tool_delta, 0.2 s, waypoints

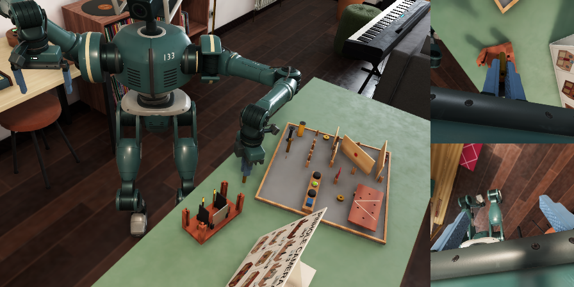R -430 582 867, 0 100 0, -100 0 -10, 110. L 151 801 807, 0 100 0, 31 1 -95, 10. Base. Camera 976, 5 65 76, 100 -7 0

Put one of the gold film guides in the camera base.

R500500500500500500500 L461520512500500489490 B500500500
